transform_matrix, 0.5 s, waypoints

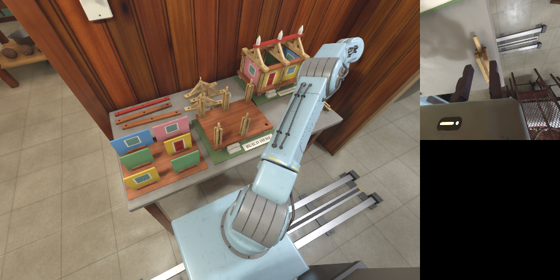R 408 -605 41, 0 0 -100, -3 -100 0, 30. Base. Camera 6 154 611, 53 -24 -81, -42 -91 0
matrix: 1.000 -0.031 0.000 0.408 -0.031 -1.000 0.002 -0.605 -0.001 -0.002 -1.000 0.041; gripper: 0.030
base: 0.000 0.000 0.000

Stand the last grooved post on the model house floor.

matrix: 1.000 -0.024 0.002 0.408 -0.024 -1.000 0.010 -0.604 0.002 -0.010 -1.000 0.014
